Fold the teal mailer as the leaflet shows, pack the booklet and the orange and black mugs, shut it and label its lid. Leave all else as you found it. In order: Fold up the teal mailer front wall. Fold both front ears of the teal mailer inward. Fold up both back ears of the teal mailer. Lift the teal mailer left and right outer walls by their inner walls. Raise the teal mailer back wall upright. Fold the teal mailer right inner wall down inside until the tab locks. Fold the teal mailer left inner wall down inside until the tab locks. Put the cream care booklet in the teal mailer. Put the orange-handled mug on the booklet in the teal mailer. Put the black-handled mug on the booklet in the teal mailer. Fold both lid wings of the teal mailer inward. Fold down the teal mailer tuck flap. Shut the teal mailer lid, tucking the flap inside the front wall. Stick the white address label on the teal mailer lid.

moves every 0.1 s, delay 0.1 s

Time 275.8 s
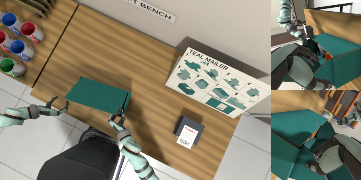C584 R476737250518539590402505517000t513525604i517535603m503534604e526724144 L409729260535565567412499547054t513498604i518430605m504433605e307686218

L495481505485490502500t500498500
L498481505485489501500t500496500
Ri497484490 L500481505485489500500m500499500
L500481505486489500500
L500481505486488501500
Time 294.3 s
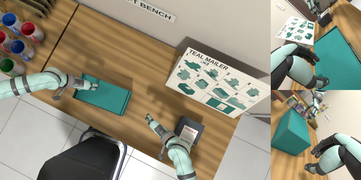C584 R515730238481593532437464569024t513521605i517557606m503558605e553685139 L442732276511599499401511505041t513488604i518434605m503434605e350670252

R520506468510513509500 L499497515501517505500
R520506467510513509500 L500497512502514504500
R520506467510513509500 L500498509502511504500
R520506467510513509500 L499498505501506502500
R520507467510514509500
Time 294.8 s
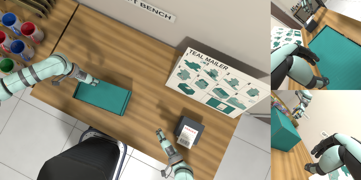C584 R527733219476580555465440572024t513521605i517557606m503558605e542697111 L442731284501600500406501534041t513488604i518434605m503434605e362673253

R519507467510514509500
R519506467510514509500
R520506467510514509500e449531482
R520507467509513509500e446532491
R520510469509513509500e448531501
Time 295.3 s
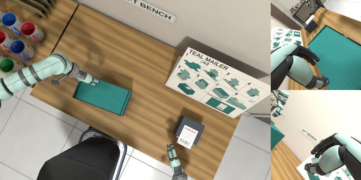C584 R537736204479566573491425565024t513521605i517557606m503558605e517714094 L442731284502600500406502535041t513488604i518434605m503434605e362674253

R520514474510513509500e453529511
R523526485509513509500e463532528
R524536497507511508500e476530540
R521536504505508506500e487524541
R515529506503506504500e495515534
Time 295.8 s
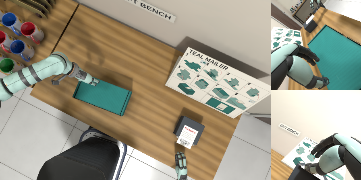C584 R550749195488549587519415550024t513521605i517557606m503558605e496731104 L442731284502600500406501535041t513488604i518434605m503434605e363674253

R507517504e499507518
R501505501500502501500
hold
hold
R501498503
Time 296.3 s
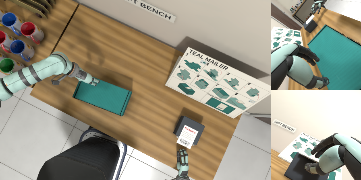C584 R553755196491546588524415547024t513521605i517557606m503558605e494735113 L442731284502600500406501535041t513488604i518434605m503434605e362673253

R504498507
R505499510
R505498512
R506498513
R506498513
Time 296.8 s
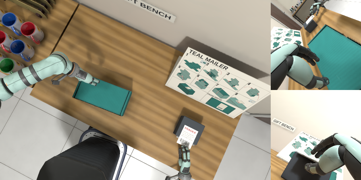C584 R556755202491547588524415547024t513521605i517557606m503558605e497735116 L442731284502600500406501535041t513488604i518434605m503434605e362673253

R505498511
R503498508
R501498504
hold
hold
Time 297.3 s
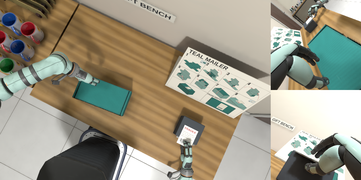C584 R558755206491547588524415547024t513521605i517557606m503558605e500736121 L442731284502600500406501535041t513488604i518434605m503434605e362673253

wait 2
R499498500t500504500i500496500m500497500
R499497500t500506500i500494500m500495500
Rt500506500i500493500
R499497499t500506500i500493500m500495500
Rt500506500i500493500m500495500
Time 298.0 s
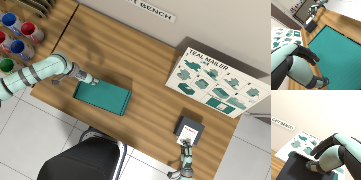C584 R558754206491547588524415547014t513526605i517552606m503554605e500736121 L442731284502600500406501535041t513488604i518434605m503434605e362673253

R499497499t500506500i500493500m500495500
Rt500506499i500493499m500495500
R499497500t500506500m500495500
R500494500t500505500i500497499m500495500
R500491501t500503499i500497499m500499499
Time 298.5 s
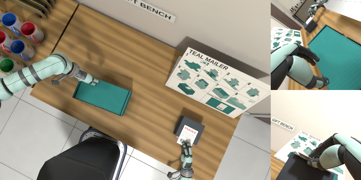C584 R558753206491547588524415547001t513532605i518544606m503547606e500736120 L442731284502600500406501535041t513488604i518434605m503434605e362673253

R500487502t500508496i500493497m500499498
R501484503t501513494i499490496m500498498
R502481504
R502480505t501513495m500497499
R503478507i499491496
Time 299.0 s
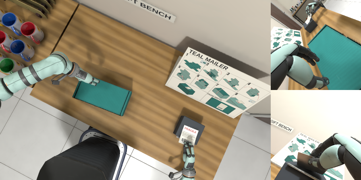C584 R559746208491547588524415548000t512535604i517543605m503546604e501735119 L442731284502600500406501535041t513488604i518434605m503434605e362673253

R504477509499500500500
R504473510497500501500t502512495e518491492
R504470509494500503500
R504466507491500505500
R503464506489500506500
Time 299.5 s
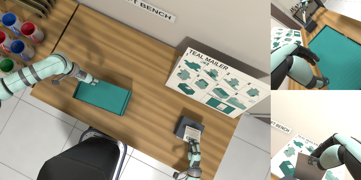C584 R562732213489553584526420554000t512535604i517542605m503545604e509730115 L442731284502600500406501535041t513488604i518434605m503434605e362673253

R501469505490500505500
R500476503492500504500
R500486502
R499494500499500500500
hold
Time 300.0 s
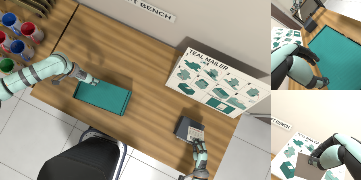C584 R563721215485563576532430564000t512535604i517542605m503545604e526715105 L442731284501600500406501535041t513488604i518434605m503434605e362673253

hold
R499499499
hold
R497497506500500501500
R493494519
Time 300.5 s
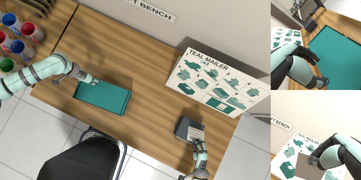C584 R563721216485563576532431564000t512535604i517542605m503545604e526715105 L442731284502600500406501535041t513488604i518434605m503434605e362673253

R489492531501500502500t503511496m501496498
R486490542502501503500
R482490547501501503500e537470528
R475489548501500503500e551439533
R469490542502500502500e548429541
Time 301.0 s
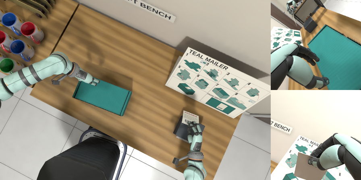C584 R555717237482561577535431563000t512535604i517542605m504545604e538707115 L442731284501600500406501535041t513488604i518434605m503434605e362674253

R468493534501501502500
R462495528
R455496524500501501500
R452497520500501501500
R450497518500500501500
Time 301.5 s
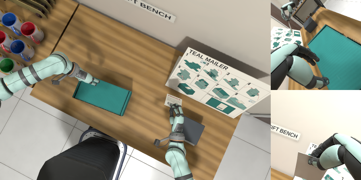C584 R535715255482559579539431561000t512535604i517542605m504545604e553686136 L442731284501600500406501535041t513488604i518434605m503434605e362673253

R449498517500499501500
R450498516501500501500
R449498515501500501500
R448500514e483525531
R448501511500500501500
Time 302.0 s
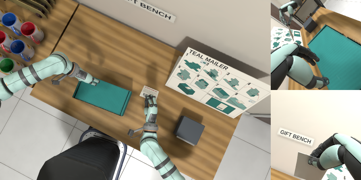C584 R507715264481558579540431560000t512535604i517542605m504545604e549694153 L442731284501600500406501535041t513488604i518434605m503434605e362673253

R448502507
R447504503e473530524
R447505501e469532520
R448506499
R448506498
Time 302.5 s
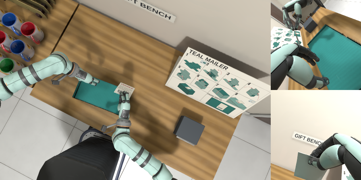C584 R478718267480558579541431560000t512535604i517542605m504545604e535710167 L442731284502600500406501535041t513488604i518434605m503434605e362673253

R453506498t504512496i500492497m500496498
R461505499
R474502499
R489500498
hold
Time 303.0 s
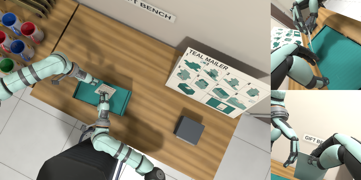C584 R459721267480558579541431560000t513535604i517543605m504544604e518720175 L442731284502600500406502535041t513488604i518434605m503434605e362673253

hold
hold
hold
R500503501501497501500
R501508501501495501500
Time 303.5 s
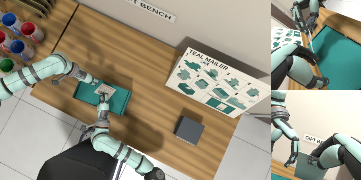C584 R458721267480557579541431560000t513535604i517543605m504544604e518720175 L442731284502600500406502535041t513488604i518434605m503434605e362673253

R502510500500496501500
R501509500500497501500
R499507498
R498506495
R496509490501500499500
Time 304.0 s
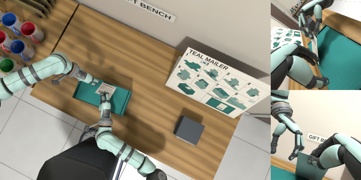C584 R458727267474557578538432562000t513535604i517543605m504544604e520720174 L442731284502600500406502535041t513488604i518434605m503434605e362673253

R495513486
R495516486501500500500
R496517488502500500500
R497515491
R498511495
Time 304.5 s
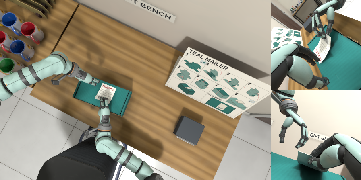C584 R456734262475555579538430561000t513535604i517543605m504544604e518724168 L442731284502600500406502535041t513488604i518434605m503434605e362673253

R499506497
hold
hold
hold
hold
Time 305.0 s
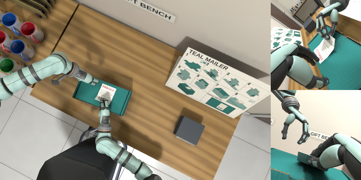C584 R456738260475555580538430560000t513535604i517543605m504544604e517725166 L442731284502600500406502535041t513488604i518434605m503434605e362673253

hold
R501498499
hold
hold
R500498499 L511501494
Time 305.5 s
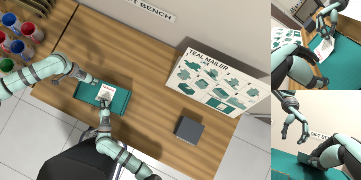C584 R456738260475555580538430560000t514535604i517543605m504544604e517725166 L442731284502600500406502535041t513488604i518434605m503434605e362673253

L524504488500501501500
L534507484
L539509482
Rt502511496 L533514484e530508496
L522517489e523509495
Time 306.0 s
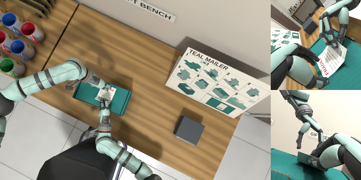C584 R456738261475555580538430560000t514535604i517543605m504544604e517725166 L457735278500600499407501536041t513488604i518434605m503434605e373676253

L511515494e515510496
L503512496
L499507496
L497504495
L496504491t500499501
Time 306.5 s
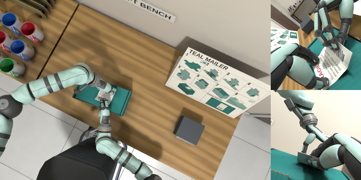C584 R456737260475555580538430560000t513535604i517543605m504544604e517725166 L462742275501600500406501535042t512488604i518434605m503435605e379679251

L495504488t502499501
L494504487m500499501
L493504486t504499501
L493504487t504499500
L494505488t505499500
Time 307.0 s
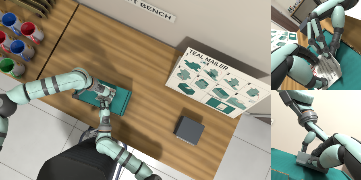C584 R456738260475555580538430561000t514534604i517543606m504543604e517725166 L460741270501600500406501535041t509487604i517434605m503434605e375679252

L496505492t508499501
Lt509499501
Rt501512495m500499499 Lt509499501
Lt508499500
Rt501510497i500493498
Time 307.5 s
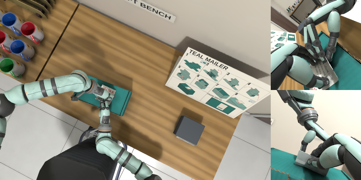C584 R456738260475555580538430561000t514533605i517543606m504543603e517725166 L459741268500600501407500536042t512488605i518434605m503434605e373678252

Rt500504499i500498499m499500500
R500499499t501500500i500501500m500501500 L499504499m501500500
Rt501500500i500502500 Lt502498500
R500500499t501499500i500503500m501503501 Lt501497500
Rt500499500i500503500m500503501 Lt500497500
